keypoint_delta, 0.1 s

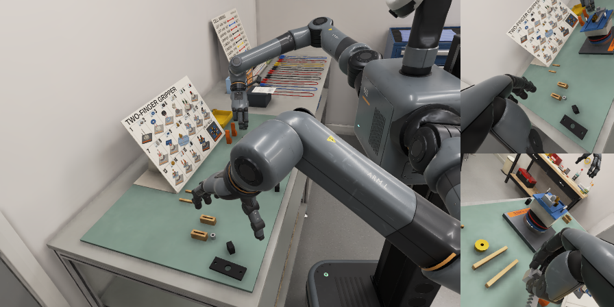R 6 570 1067, -1 100 -6, -5 -6 -100, 13, tips 17 32 123, 25 62 124, 6 61 125, -13 42 57. L -30 408 399, 0 100 0, 65 0 -76, 96, tips 17 22 117, 30 -115 118, 6 -116 119, -19 -116 116. Base. Camera 660, -5 55 83, 100 9 0

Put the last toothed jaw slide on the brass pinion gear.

R500469480501500489501501514t502518493i499491497m500491496r500499500 L501500499t500500500i500500500m500500500r500500500 B500500500
